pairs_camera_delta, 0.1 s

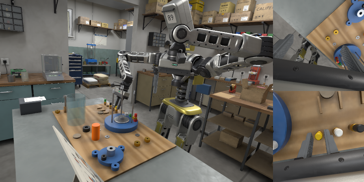R -135 110 1077, -35 94 3, -62 -26 75, 26. L 130 6 593, -9 96 27, -95 -16 27, 110. Base. Camera 1301, 9 -96 -26

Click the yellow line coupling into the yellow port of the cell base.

R: position x=+0 y=+0 z=+0 grip=-26 | L: position x=+0 y=+0 z=+0 | base forward=+0 left=+0 turn_left=+0.0
